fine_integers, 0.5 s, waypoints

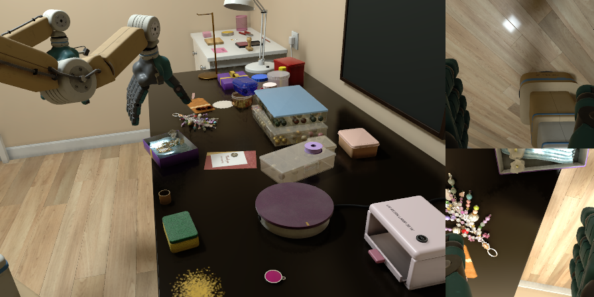R 712 -158 851, 18 13 -98, -82 57 -8, 156, tips 0 -96 180, 43 93 184, 14 93 184, -14 93 184, -43 93 184. L 645 243 853, -10 0 -100, 0 -100 0, 156, tips 0 97 180, 43 -93 183, 14 -93 183, -14 -93 183, -43 -93 183. Camera -147 -1031 1282, 72 52 -45, 56 -83 -6
71186,-15762,85101,-13661,25832,419,15640,0,-9632,18045,4273,9322,18362,1424,9322,18362,-1425,9322,18362,-4273,9322,18362,64487,24263,85339,-31348,31,1501,15640,0,9661,18023,4273,-9339,18343,1425,-9339,18343,-1424,-9339,18343,-4273,-9339,18343

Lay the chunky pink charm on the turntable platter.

76624,-6077,81727,-12237,24794,795,15640,0,-9615,18055,4273,9325,18296,1424,9353,18359,-1424,9324,18296,-4273,9324,18296,64528,24231,85366,-31344,30,1514,15640,0,9662,18023,4273,-9339,18343,1424,-9339,18343,-1424,-9339,18343,-4273,-9339,18343
